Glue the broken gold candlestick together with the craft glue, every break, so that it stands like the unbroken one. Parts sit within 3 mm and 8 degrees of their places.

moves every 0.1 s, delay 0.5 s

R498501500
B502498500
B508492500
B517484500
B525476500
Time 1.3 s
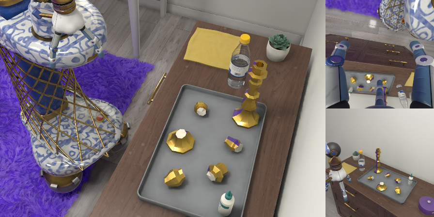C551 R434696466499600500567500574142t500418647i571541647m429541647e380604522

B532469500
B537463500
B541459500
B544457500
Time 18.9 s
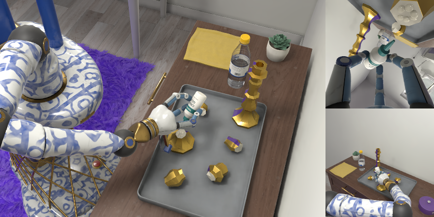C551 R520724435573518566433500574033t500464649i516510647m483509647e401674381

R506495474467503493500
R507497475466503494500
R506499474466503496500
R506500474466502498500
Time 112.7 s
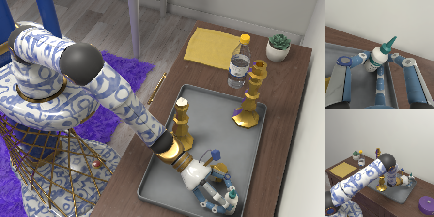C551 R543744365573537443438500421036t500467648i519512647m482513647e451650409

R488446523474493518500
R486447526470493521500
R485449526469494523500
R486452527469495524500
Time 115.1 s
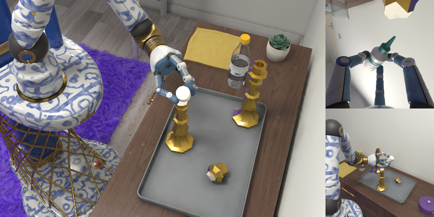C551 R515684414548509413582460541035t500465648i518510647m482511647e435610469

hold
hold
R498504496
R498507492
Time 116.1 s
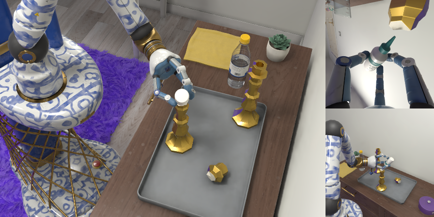C551 R514687414547508412584466542035t500465648i518511647m482511647e439612470

R504500502
R503501503
R503501504
R502501505
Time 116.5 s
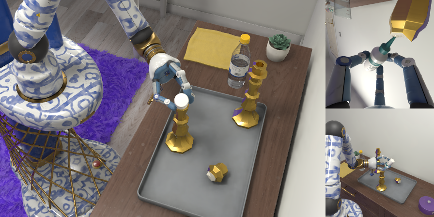C551 R514690413547508412584466542035t500465648i518510647m482511647e441613470

R501501506
R500501506
R498501506
R497502506
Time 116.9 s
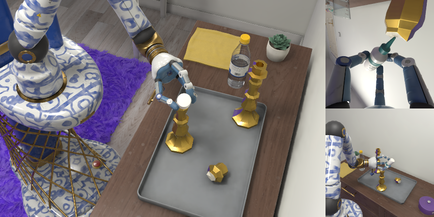C551 R515690413547509412584466542035t500465648i518510647m482511647e441614470

R496501505
R495501504
R495500503
R495500502
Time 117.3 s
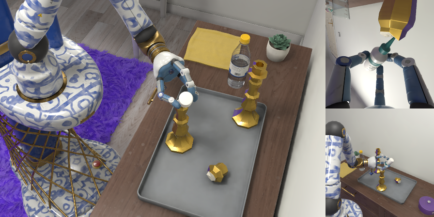C551 R516690415547508412584466542035t500465648i518510647m482511647e442614471

R494501501
R494502500
R495502499
R495502498
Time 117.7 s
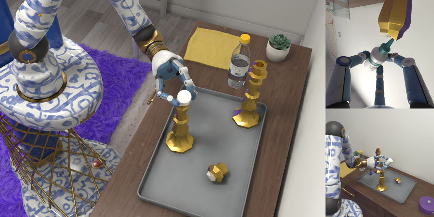C551 R515691416547508412584466542035t500465648i518510647m482511647e442614471

R496501497
R498500496
R500499496
R501499497
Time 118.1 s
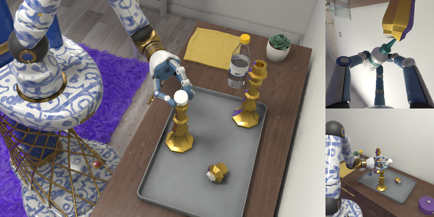C551 R513691416547508412584466542035t500465648i518511647m481510648e441613471

R501499498
R502499499
R503499500
R504499500
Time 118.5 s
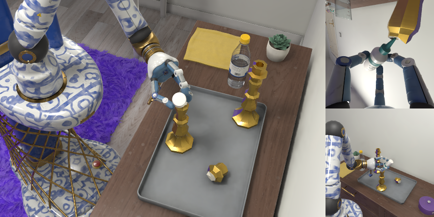C551 R512691415547509412584466542035t500465648i518511647m481511648e441613470

R504500502
R503500503
R501496503
R499490503
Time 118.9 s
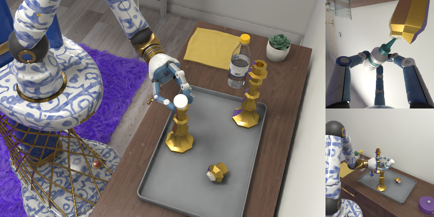C551 R513691413547508412584466542035t500465648i518511647m481511648e441613470

R498486511
R497487518
R497492515
R498497506
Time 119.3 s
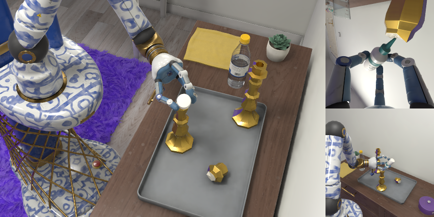C551 R515690413547509412584466542035t500465648i518511647m481511648e442614470

hold
hold
hold
hold
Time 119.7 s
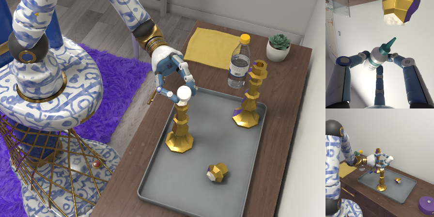C551 R515685417547509412584466542035t500465648i518511647m481511647e437611470

hold
R500500502
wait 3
R504497491509500488500
R509494481518499476500
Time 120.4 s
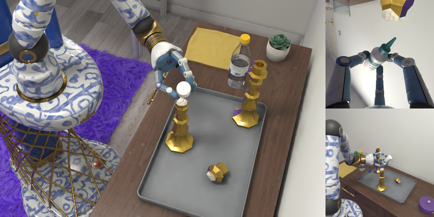C551 R515684418547508412584466542035t500465648i518511647m481511647e436611471

R510494475522499471500
R511497476523500471500
R511500476524500471500
R511504475525501472500
